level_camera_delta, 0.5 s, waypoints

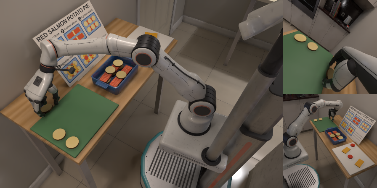R -417 876 619, -1 100 -1, -52 -1 -86, 39, tips 21 25 176, 21 108 178, 9 62 106, -14 57 94, -30 55 84. Base. Camera 909, 2 77 63, 100 -3 0

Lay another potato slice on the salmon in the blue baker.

R482501510500500500501t500500500i500500500m499500500r500500500l500500500 B500500500
